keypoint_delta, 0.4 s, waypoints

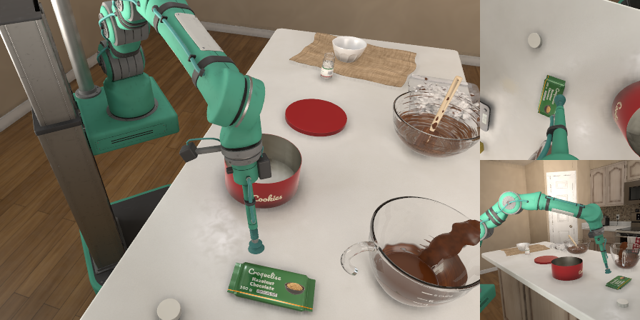R 34 601 429, 13 97 -21, -20 24 95, 40. Camera 663, 0 65 76, 100 0 0

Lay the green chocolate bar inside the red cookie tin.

R502505491494505508493500509
